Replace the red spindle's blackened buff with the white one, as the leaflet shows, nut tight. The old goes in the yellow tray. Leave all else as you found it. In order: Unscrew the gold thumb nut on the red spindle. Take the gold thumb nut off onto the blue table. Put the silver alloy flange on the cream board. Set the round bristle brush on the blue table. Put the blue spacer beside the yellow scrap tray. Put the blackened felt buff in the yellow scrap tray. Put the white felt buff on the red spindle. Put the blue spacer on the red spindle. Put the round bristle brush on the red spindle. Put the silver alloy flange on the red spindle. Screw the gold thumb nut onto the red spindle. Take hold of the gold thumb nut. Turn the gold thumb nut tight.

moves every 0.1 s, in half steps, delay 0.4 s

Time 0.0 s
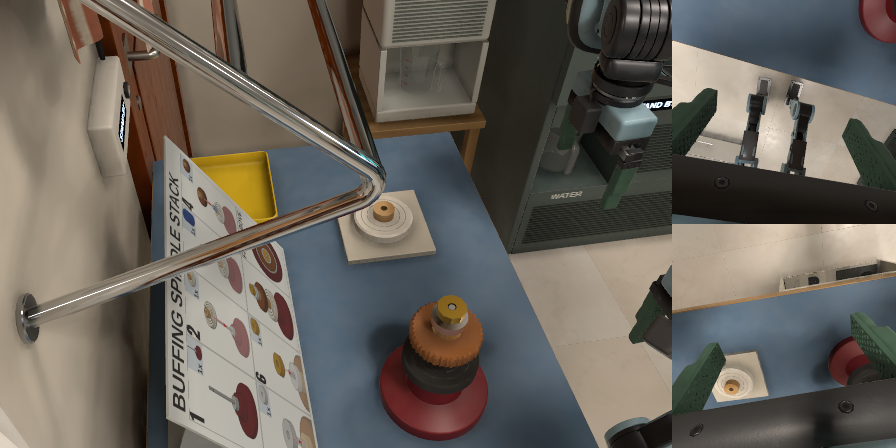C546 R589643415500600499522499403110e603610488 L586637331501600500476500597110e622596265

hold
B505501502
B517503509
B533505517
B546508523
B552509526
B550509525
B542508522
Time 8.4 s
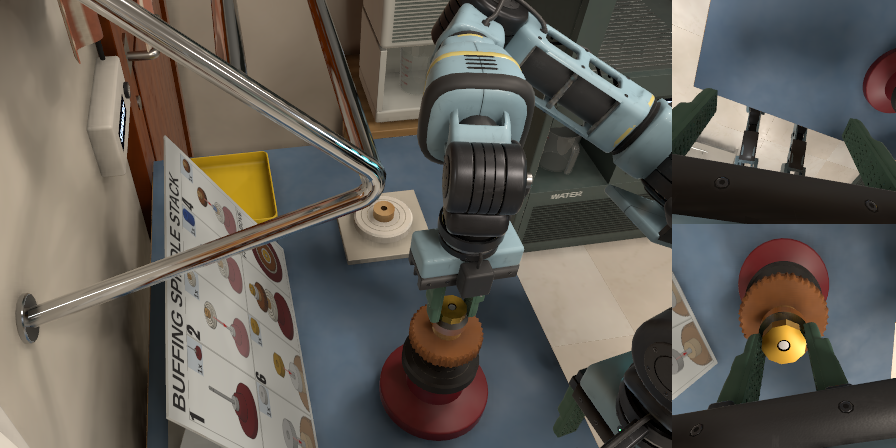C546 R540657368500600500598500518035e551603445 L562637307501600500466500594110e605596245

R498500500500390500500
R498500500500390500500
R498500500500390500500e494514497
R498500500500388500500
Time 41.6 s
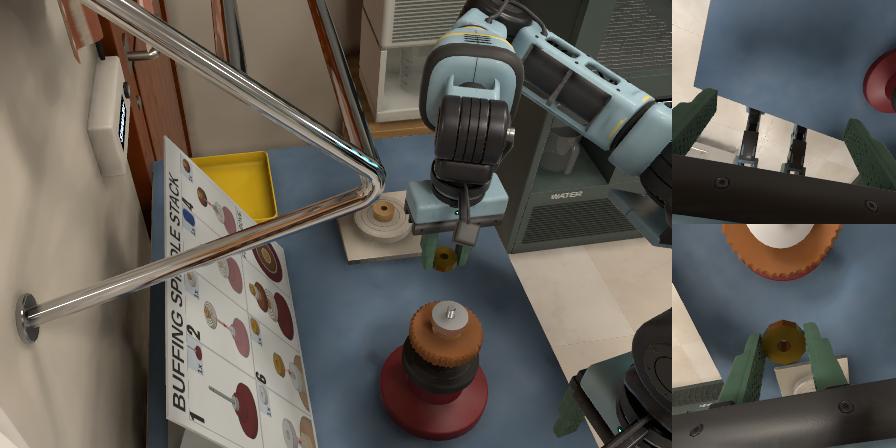C546 R541662392500600499401500487034e561619467 L562637306501600500466500594110e605596245

R502578530500536500500
R501576522500536500500
R501566512500528500500
R500554504500520502500
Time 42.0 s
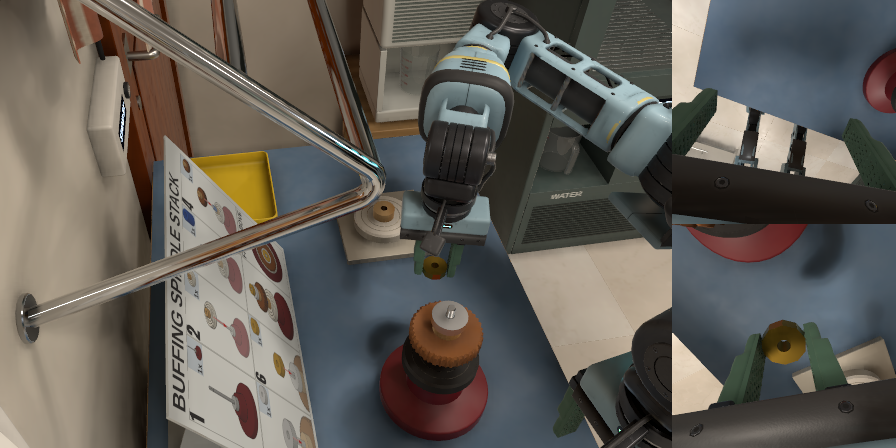C546 R541678402500600500401500515034e568627475 L562637307501600500466500594110e605596245

R500542500500512502500
R500532500500506500521e493498495
R500518500e495494495
Re498498498
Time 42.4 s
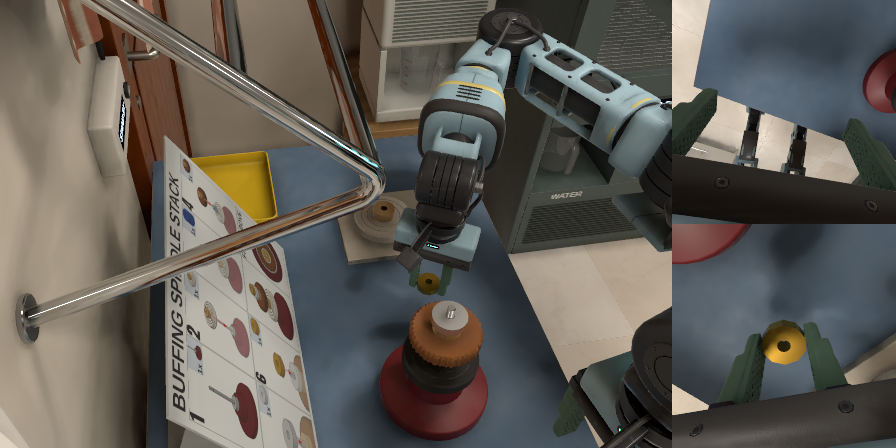C546 R541693407501600500407501537034e572633478 L562637307501600500466500594110e605596245

hold
hold
hold
R498468500497514506500
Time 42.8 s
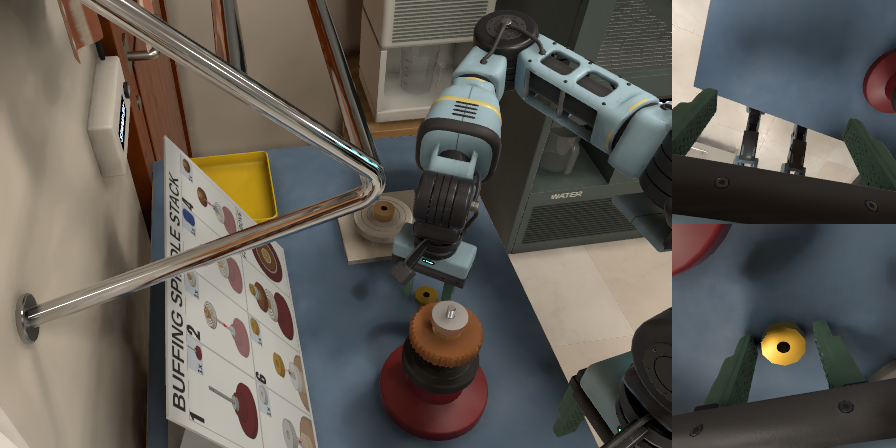C546 R541702407500600500411500545056e571633478 L562637306501600500466500594110e605596245

R496436498494526513500
R496420498492530515500
R496418500492532515500
R494418499492532515500
R494418497492532515509
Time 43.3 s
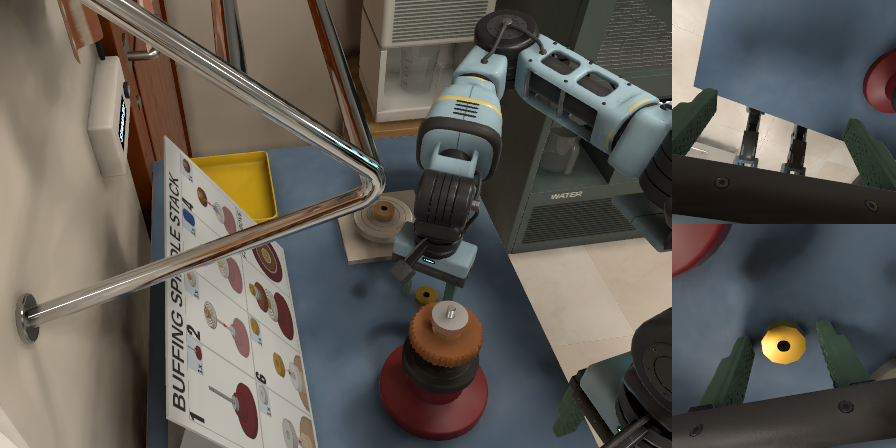C546 R541699407499600499412499548055e572633478 L562638306501600500466500594110e605596245

R491422493492532515500
R483426488492532517500
R473434477492532517500
R464444466492532515500e463464472
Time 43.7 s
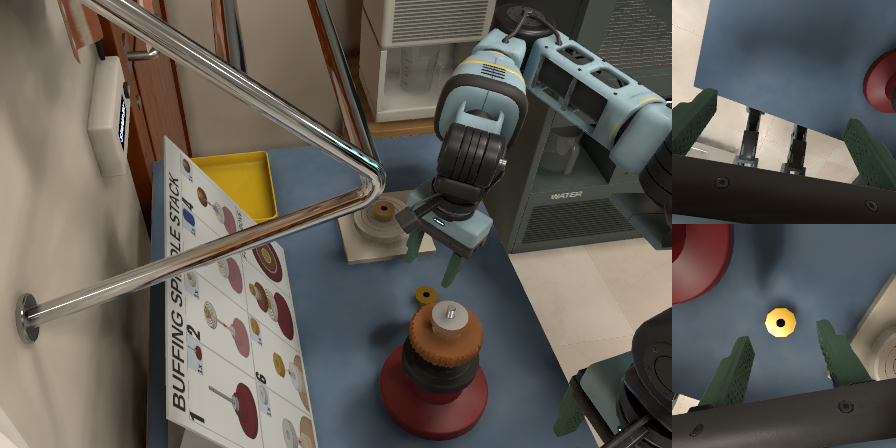C546 R540681407486599495427493567055e577631482 L562637307501600500466500594110e605596245

R461452453492532515500
R464458443492532515500
R473464436490534515500
R484466432490534517500
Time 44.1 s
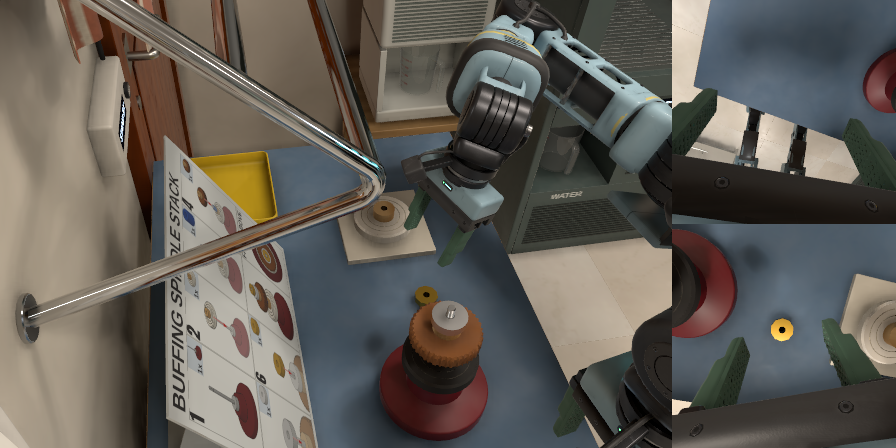C546 R537665404472596493446490584064e575628480 L562637307501600500466500594110e605596245

R496468429492532517500
R506470428492532517500
R520478432492532517500e459450421
R531484437492532517500e465450417
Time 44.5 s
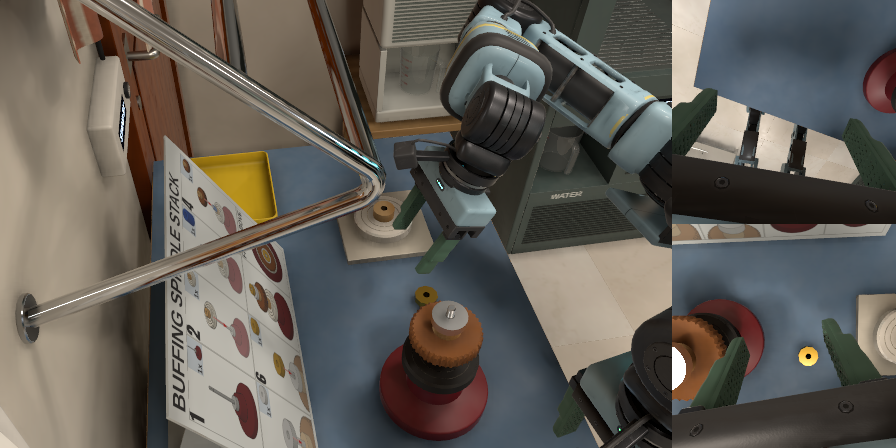C546 R529656392461592496470492595064e564619470 L562637307501600500466500594110e605596245

R538492448492528513500e473458424
R537496460493522511500
R523498478495514507500
hold
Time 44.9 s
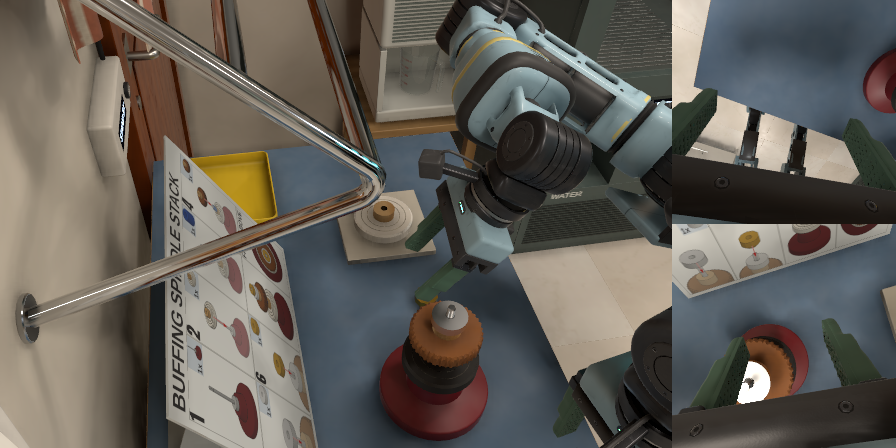C546 R531650377449586501495495600064e554609454 L562637306501600500466500594110e605596245

hold
hold
R500524500
R502548500
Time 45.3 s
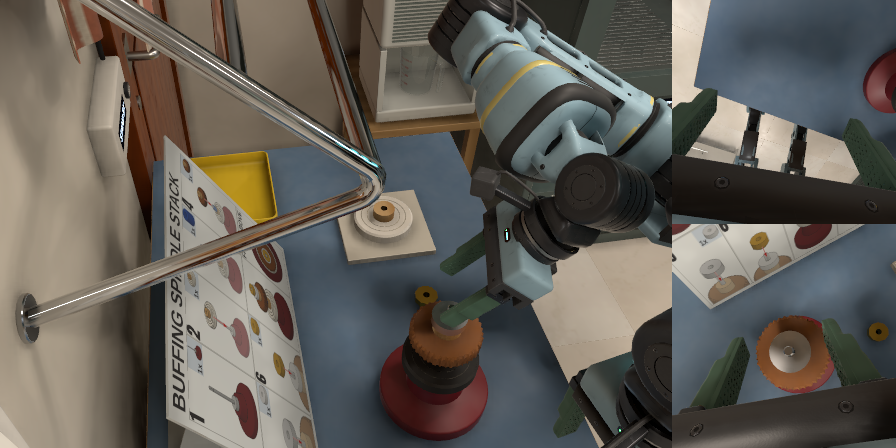C546 R538649368443582507512500599064e549602440 L562637306501600500466500594110e605596245

R502550500
R500538500
R500522500
hold
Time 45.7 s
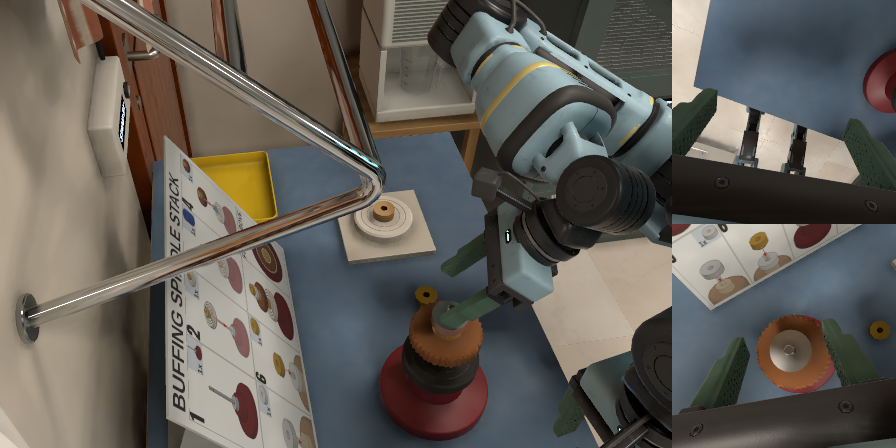C546 R538650368443582507512500599064e549603440 L562637307501600500466500594110e605596245

hold
R500500500500500498460
R500500500500500498460
R500500500500500500460
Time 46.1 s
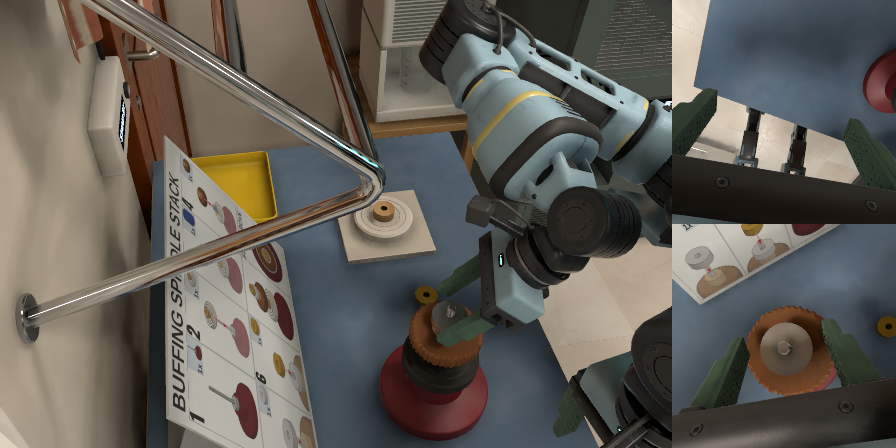C546 R538659368443582507512500599064e547607439 L562637307501600500466500594110e605596245

R500500500500500500460
R500500500500500500490
R500500500500500500490
R500500500500500500490
